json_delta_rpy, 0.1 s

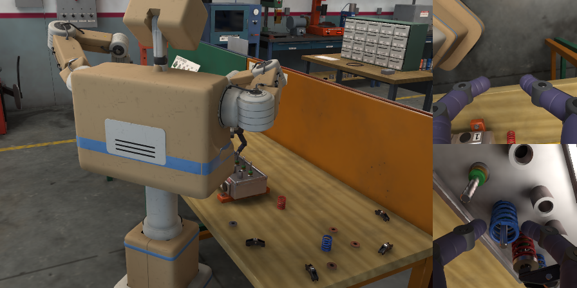R 467 -37 123, 17 6 -98, -34 94 0, 35, tips 0 -27 145, 0 24 147. L 327 377 230, 0 0 -100, 71 70 0, 30, tips 0 23 146, 0 -23 147. Base. Camera -929 -598 750, 85 38 -37, 42 -91 3

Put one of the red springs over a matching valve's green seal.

{"right": {"position": {"x": 0.0, "y": 0.3, "z": 6.5}, "grip": 0.28}, "left": {"grip": 0.24}}
